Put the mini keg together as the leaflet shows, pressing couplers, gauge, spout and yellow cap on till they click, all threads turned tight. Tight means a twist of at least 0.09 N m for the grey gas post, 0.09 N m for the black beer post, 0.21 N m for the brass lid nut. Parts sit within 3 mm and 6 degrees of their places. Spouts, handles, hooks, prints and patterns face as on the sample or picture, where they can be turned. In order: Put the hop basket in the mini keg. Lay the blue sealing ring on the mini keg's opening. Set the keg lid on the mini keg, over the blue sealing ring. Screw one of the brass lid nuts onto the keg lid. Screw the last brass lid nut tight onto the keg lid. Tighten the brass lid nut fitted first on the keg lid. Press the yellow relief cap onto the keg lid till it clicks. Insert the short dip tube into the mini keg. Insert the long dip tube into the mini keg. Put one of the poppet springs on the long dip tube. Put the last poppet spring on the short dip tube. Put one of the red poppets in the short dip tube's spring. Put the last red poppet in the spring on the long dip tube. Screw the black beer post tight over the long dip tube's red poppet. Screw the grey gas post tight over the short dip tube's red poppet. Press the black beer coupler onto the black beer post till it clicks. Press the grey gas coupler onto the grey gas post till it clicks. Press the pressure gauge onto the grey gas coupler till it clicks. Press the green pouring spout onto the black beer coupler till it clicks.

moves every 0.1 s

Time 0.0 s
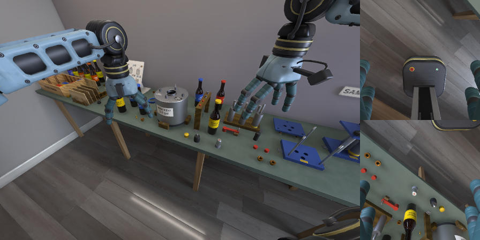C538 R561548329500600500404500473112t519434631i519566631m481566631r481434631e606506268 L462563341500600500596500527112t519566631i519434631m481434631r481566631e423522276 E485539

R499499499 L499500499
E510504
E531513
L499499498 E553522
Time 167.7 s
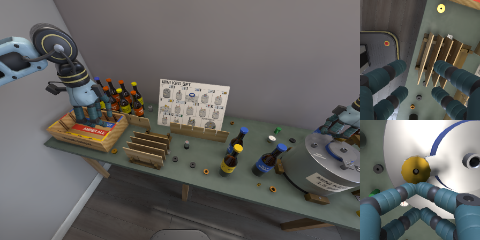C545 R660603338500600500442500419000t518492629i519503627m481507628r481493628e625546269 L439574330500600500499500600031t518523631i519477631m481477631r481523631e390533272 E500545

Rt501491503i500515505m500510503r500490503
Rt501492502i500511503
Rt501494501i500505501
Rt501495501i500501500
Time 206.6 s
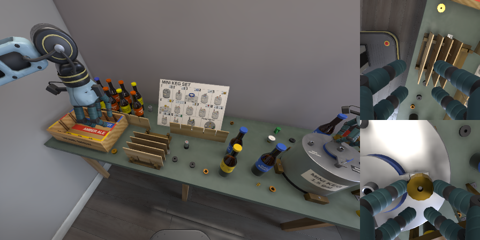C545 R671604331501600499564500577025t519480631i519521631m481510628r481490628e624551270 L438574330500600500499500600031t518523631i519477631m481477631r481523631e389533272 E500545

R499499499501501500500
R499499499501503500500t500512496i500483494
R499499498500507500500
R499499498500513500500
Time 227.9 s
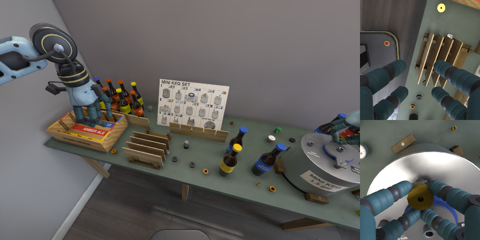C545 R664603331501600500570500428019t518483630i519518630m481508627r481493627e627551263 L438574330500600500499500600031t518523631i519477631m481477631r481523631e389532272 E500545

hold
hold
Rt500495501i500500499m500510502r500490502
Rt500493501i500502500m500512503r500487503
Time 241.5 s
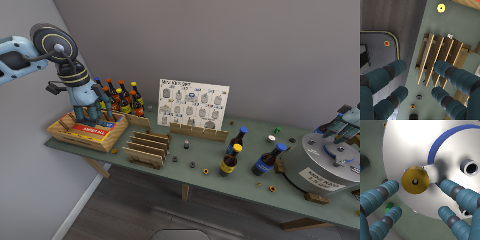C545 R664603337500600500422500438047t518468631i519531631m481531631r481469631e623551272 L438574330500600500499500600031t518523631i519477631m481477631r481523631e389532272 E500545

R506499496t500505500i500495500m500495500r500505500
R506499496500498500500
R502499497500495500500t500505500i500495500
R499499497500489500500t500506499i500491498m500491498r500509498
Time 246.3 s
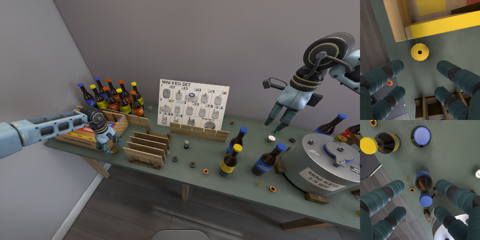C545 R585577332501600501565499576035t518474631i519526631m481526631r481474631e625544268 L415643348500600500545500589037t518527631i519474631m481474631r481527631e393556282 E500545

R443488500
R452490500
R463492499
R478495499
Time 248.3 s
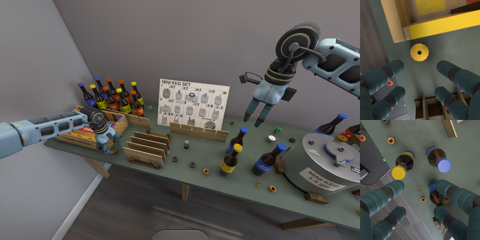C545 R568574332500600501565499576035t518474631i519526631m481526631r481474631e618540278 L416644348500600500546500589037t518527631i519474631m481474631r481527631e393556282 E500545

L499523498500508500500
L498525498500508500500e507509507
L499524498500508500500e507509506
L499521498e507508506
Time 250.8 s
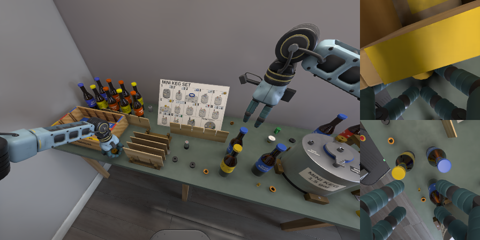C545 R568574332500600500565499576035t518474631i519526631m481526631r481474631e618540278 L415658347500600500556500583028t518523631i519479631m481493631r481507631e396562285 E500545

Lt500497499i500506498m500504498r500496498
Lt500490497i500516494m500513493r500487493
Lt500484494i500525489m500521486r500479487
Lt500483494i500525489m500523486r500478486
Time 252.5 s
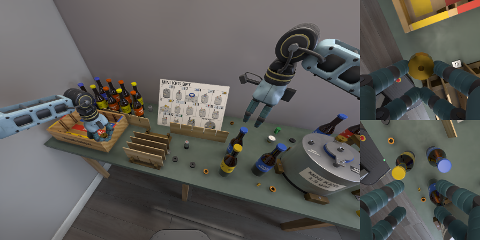C545 R568574332500600500565499576035t518474631i519526631m481526631r481474631e618540278 L415622347500600501556499583022t518520630i519482630m481495630r481505630e389549277 E500545

L501476499
hold
hold
hold
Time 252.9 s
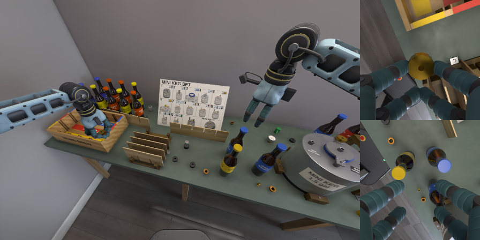C545 R568574332500600500565499576035t518474631i519526631m481526631r481474631e618540278 L415616347501600500556500583022t518520630i519482630m481495630r481505630e389547276 E500545

hold
L500499499500500501500 B500498498
B502492494
L501499499 B504482487
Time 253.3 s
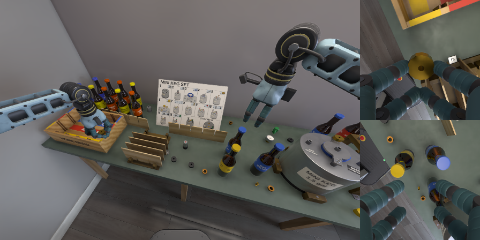C545 R568573332501600501565499576035t518474631i519526631m481526631r481474631e618540279 L416616348500600500556500583022t518520630i519482630m481495630r481505630e389547276 E500545

B505472480
B506463474
B508455468
B509449463
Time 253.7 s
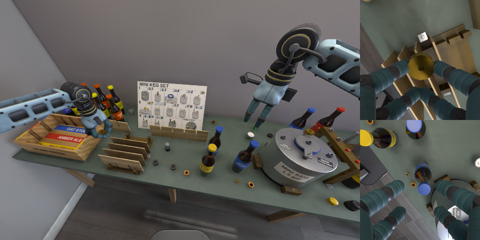C545 R568574332500600500565499576035t518474631i519526631m481526631r481474631e615540279 L416616347500600500556500583022t518520630i519482630m481495630r481505630e386547274 E500545

B510443459
B510438456
B510435453
B510433451
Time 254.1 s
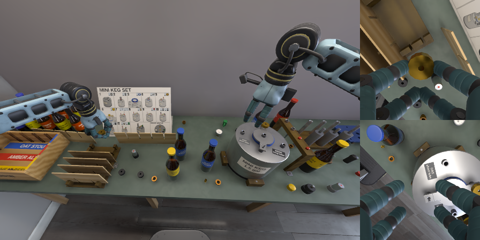C545 R568574332500600500565499576035t518474631i519526631m481526631r481474631e614540279 L415616347500600500556500583022t518520630i519482630m481495630r481505630e385547273 E500545

B511432451
B511433452
B510436453
B510439456
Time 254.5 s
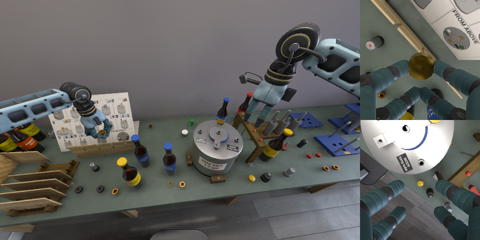C545 R568574332500600500565500576035t518474631i519526631m481526631r481474631e613540279 L415616347500600500556500583022t518520630i519482630m481495630r481505630e384547273 E500545

B509444459
B508450463
B507457469
B507464475
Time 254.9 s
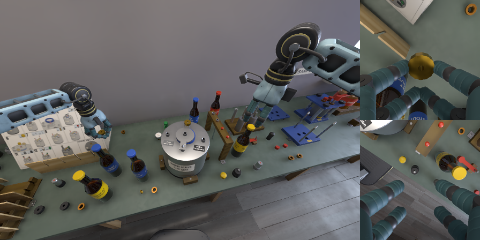C545 R567574332500600501565500576035t518474631i519526631m481526631r481474631e614540278 L415616347499600500556500583022t518520630i519482630m481495630r481505630e385547275 E500545

B505473481
B503483487
B502493494
hold
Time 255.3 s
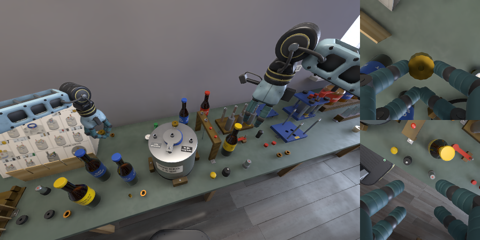C545 R567574332500600501565500576035t518474631i519526631m481526631r481474631e617540278 L414616347499600500556500583022t518520630i519482630m481495630r481505630e388547276 E500545

hold
hold
hold
hold
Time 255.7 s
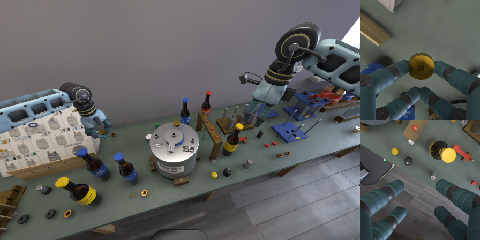C545 R568574332500600500565499576035t518474631i519526631m481526631r481474631e618540278 L415616347500600500556500583022t518520630i519482630m481495630r481505630e389547276 E500545

hold
hold
hold
L511495495500503500500
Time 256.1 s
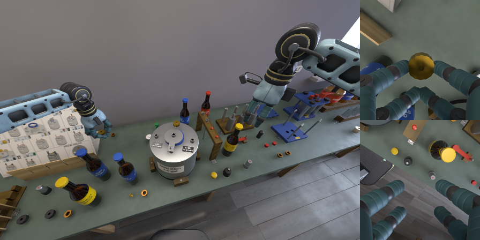C545 R568574332500600500565499576035t518474631i519526631m481526631r481474631e618540278 L415616347500600500556500583022t518520630i519482630m481495630r481505630e389547276 E500545

L524491490500507500500
L541485484500512500500
L552481480500516500500
L559479477500518500500
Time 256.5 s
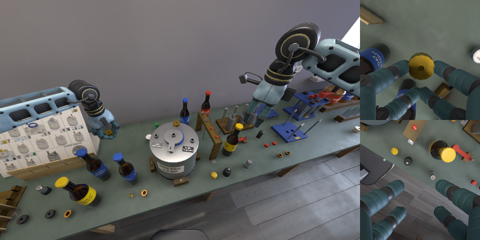C545 R568574332500600500565499576035t518474631i519526631m481526631r481474631e618540278 L429611342499600500568500574022t518520630i519482630m481495630r481505630e390545277 E500545

L563478476500519500500
L564478476500520499500e515487516
L564478476500520499500e519485519
L564478475500520499500
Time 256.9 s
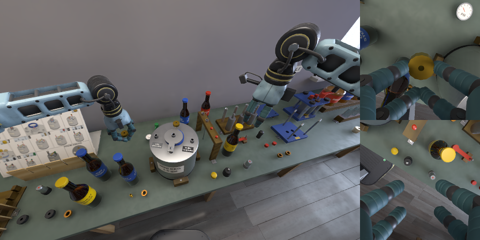C545 R568574332500600500565499576035t518474631i519526631m481526631r481474631e618540278 L450604335499600501583500556022t518520630i519482630m481495630r481505630e394541281 E500545

L564478475500519500500
L564478475500519500500
L564477475499520499500
L564477475499520499500e538484524
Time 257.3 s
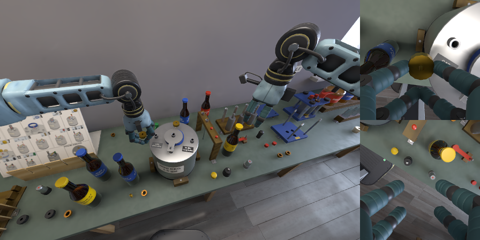C545 R568574332500600500565499576035t518474631i519526631m481526631r481474631e618540278 L472597327499600501593500536022t518520630i519482630m481495630r481505630e403536289 E500545

L564479475499520499500e542484523
L561487476500518499500
L555498478500517499500
L538511485500512499500
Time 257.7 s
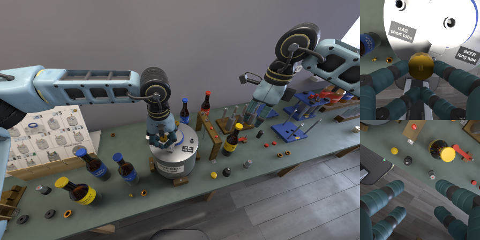C545 R568574332500600500565499576035t518474631i519526631m481526631r481474631e617540278 L490593320499600501598500518022t518520630i519482630m481495630r481505630e417532297 E500545

L521520491
L508518496
hold
hold
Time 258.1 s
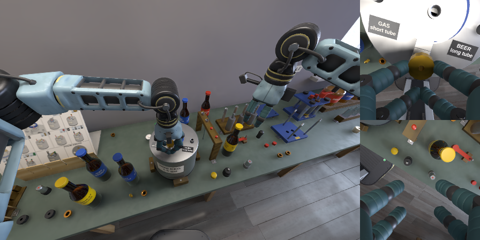C545 R568574332500600500565499576035t518474631i519526631m481526631r481474631e618540278 L495598318500600501599500512022t518520630i519482630m481495630r481505630e422534299 E500545

hold
hold
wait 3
L498499499
L497499499
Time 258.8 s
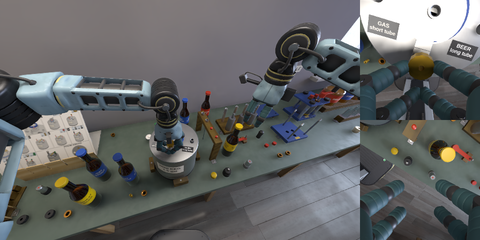C545 R568574332500600500565499576035t518474631i519526631m481526631r481474631e618540278 L495598318500600501599500512022t518520630i519482630m481495630r481505630e421534299 E500545

hold
hold
hold
hold
L501503498
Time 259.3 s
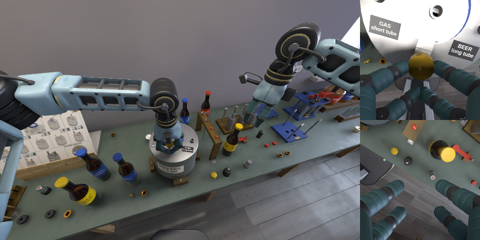C545 R568574332500600500565499576035t518474631i519526631m481526631r481474631e618540278 L495598318500600501599500512022t518520630i519482630m481495630r481505630e421534299 E500545

L501507498500500501500
L501509498
L500509499
L500509499
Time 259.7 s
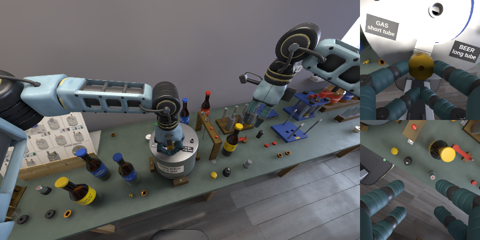C545 R568574332500600500565499576035t518474631i519526631m481526631r481474631e618540278 L495601318499600501599501512022t518520630i519482630m481495630r481505630e422535300 E500545

L500508498
L499506498
hold
hold
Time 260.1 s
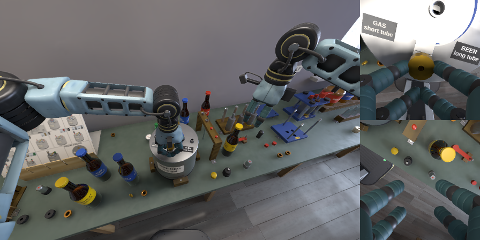C545 R568574332500600501565499576035t518474631i519526631m481526631r481474631e618540278 L495603318499600501599501512022t518520630i519482630m481495630r481505630e422536300 E500545

L496501499500523500500t500485495i500524490m500521488r500480488
L492501500500546500500t500487495i500522491m500519489r500482489
L490500502499563500500t500488496i499520492m500517490r500483491e491506498
L489500504499569500500t500489497i499519492m500516491r500484491e492506498
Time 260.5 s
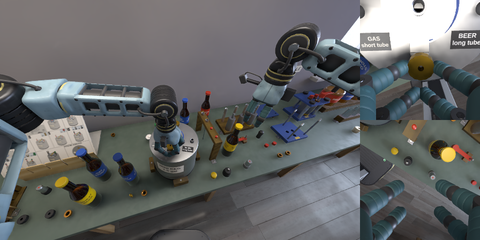C545 R568574332500600501565499576035t518474631i519526631m481526631r481474631e618540278 L494603318500600501596501472022t518520630i519482631m481495630r481505630e420537300 E500545

L490499506499571500500i499518493r500485492e492506498
L492499508499571500500t500490497m500515492e493508499
L494499509500571500500r500486492e496508500
L496498510500570500500i499517494m500514493r500486493e499507501
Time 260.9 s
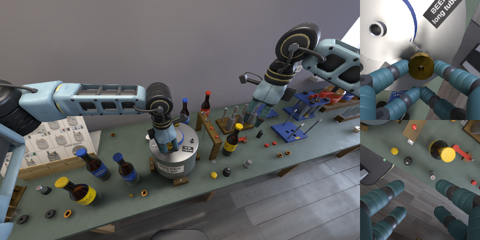C545 R568574332500600500565499576035t518474631i519526631m481526631r481474631e618540278 L491603321500600500544500410023t518521630i519482631m481495630r481505630e418540299 E500545

L498499510500570500500e502506502
L501499510500570500500
L503499509500570500500
L505499508501569500500i499516494
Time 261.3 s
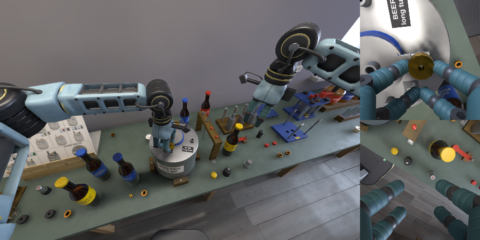C545 R568574332500600501565499576035t518474631i519526631m481526631r481474631e618540278 L491603325500600500464500407023t518521630i519482631m481495630r481506630e419542300 E500545

L505499506501558500500i499516494r500486493
L505499504501546500500t500490497
L504499502500537500500
L505499501500534500500e504522504
